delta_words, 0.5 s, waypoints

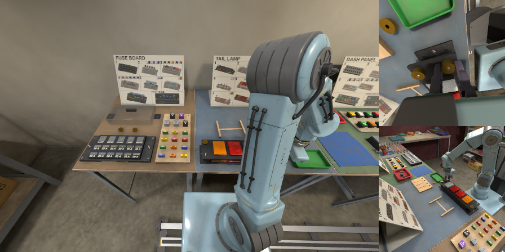R 409 504 289, -1 100 1, -12 0 -99, 23. Base. Camera 575, 0 76 66, 100 0 0

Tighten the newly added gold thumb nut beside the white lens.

R right 11 near 8 tipnear 1 cw 68 close 9 B500500500
